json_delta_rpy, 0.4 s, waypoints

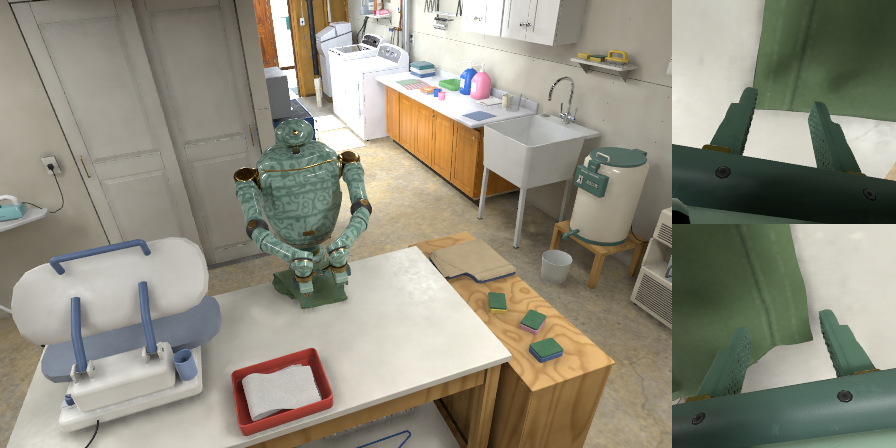R 576 -89 48, -18 -1 -98, 98 -1 -18, 60. L 567 50 53, -17 0 -98, -98 0 17, 46. Base. Camera 1906 -187 1162, -85 16 -51, 23 97 -8

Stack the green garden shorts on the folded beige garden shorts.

{"right": {"position": {"x": 19.1, "y": 0.2, "z": 0.7}, "rotation": {"roll": -0.1, "pitch": -5.8, "yaw": 0.1}}, "left": {"position": {"x": 18.2, "y": -0.5, "z": 0.9}, "rotation": {"roll": -0.5, "pitch": -6.1, "yaw": 0.5}, "grip": 0.55}, "base": {"forward": 0.2, "left": 0.0, "turn_left": 0.0}}
